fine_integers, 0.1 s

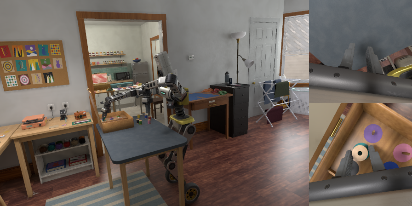R 653 -380 884, 32 -29 -90, -68 -73 0, 35. L 326 144 1012, 0 0 -100, -68 -73 0, 26. Base. Camera 817 1611 1416, -35 -91 -21, -93 37 -7
65256,-38016,88409,27136,-10632,6143,3498,32584,14423,101155,29233,-11426,72,2556,0,0,0

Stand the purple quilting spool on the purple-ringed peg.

65245,-38012,88429,27137,-10631,6137,3783,32587,14425,101156,29233,-11425,72,2556,11,0,-1
